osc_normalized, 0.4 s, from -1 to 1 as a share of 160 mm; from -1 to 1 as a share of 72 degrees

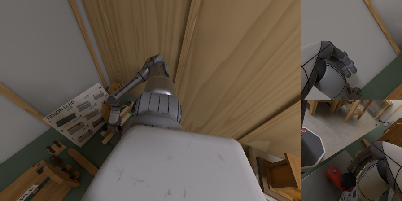R 364 -424 902, 1 -1 -100, 5 100 -1, 44, tips 14 21 134, 25 80 135, 7 81 135, -11 44 71. L 691 117 1203, 34 -23 -91, -75 52 -41, 32, tips 15 -27 134, 25 -75 135, 7 -74 135, -11 -75 131. Base. Head -81 46. Camera 66 -82 1588, 11 -69 -72, -99 -16 0

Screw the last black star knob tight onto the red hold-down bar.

[-0.002, 0.025, 0.001, 0.001, -0.001, 0.625, 0.16, 0.000, 0.000, 0.000, 0.000, 0.000, 0.000, 0.000, 0.000, 0.000, 0.000, 0.000, 0.000, 0.003, 0.000, -0.002, 0.000, 0.000, 0.000, 0.39, 0.000, 0.000, 0.000, 0.000, 0.000, 0.000, 0.000, 0.000, 0.000, 0.000, 0.000, 0.000, 0.000, 0.000, 0.000, 0.000, 0.000]
